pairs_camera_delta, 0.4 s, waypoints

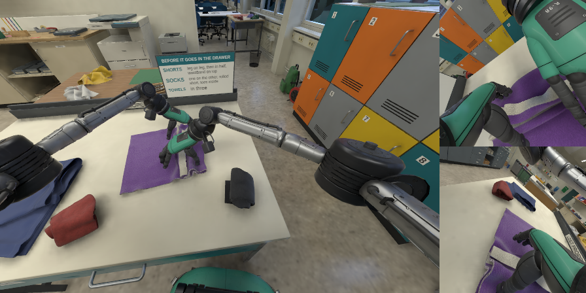R -138 62 531, -8 70 71, -99 4 -15, 96, tips 16 -9 123, 21 105 124, 4 107 125, -13 107 121, -28 105 102. L -159 -47 632, -8 70 71, -96 14 -24, 96, tips 15 12 123, 21 -106 124, 4 -107 126, -13 -107 122, -28 -105 102. Base. Head 6 36. Camera 1233, -2 -69 -73

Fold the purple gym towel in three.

R: position x=+10 y=-4 z=-1 rotation rx=-0.8 ry=-2.6 rz=+2.4 thumb thumb_x=-1 thumb_y=-3 thumb_z=+1 index index_x=+0 index_y=+1 index_z=+0 middle middle_x=+0 middle_y=+0 middle_z=+0 ring ring_x=+0 ring_y=+0 ring_z=+0 little little_x=+0 little_y=-1 little_z=+0 | L: position x=+9 y=-3 z=-2 rotation rx=-1.1 ry=-3.0 rz=+2.2 thumb thumb_x=+0 thumb_y=+0 thumb_z=+0 index index_x=+0 index_y=+0 index_z=+0 middle middle_x=+0 middle_y=+1 middle_z=-1 little little_x=+1 little_y=+0 little_z=+0 | base forward=+0 left=+0 turn_left=+0.0 | head pan=-0.1 tilt=+0.0
